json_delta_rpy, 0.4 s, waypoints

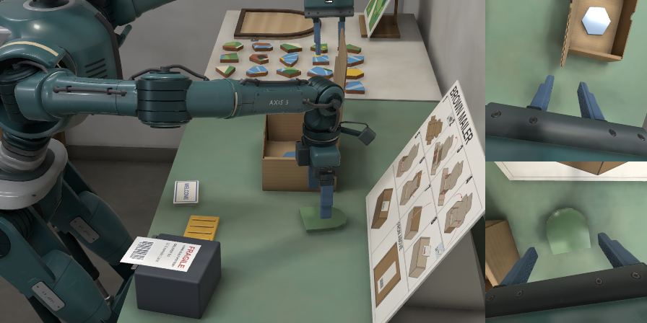R 581 -200 53, 1 0 -100, 22 -98 0, 100. L 595 223 194, 6 -34 -94, -100 -2 -5, 40. Base. Camera 565 -1488 814, -9 88 -47, 100 9 -1

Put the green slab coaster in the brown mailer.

{"right": {"position": {"x": -0.1, "y": -5.0, "z": -36.7}, "rotation": {"roll": -0.1, "pitch": 0.1, "yaw": -1.0}, "grip": 0.61}, "left": {"position": {"x": 0.0, "y": 0.3, "z": -0.1}}, "base": {"forward": 0.0, "left": -0.1, "turn_left": 0.0}}
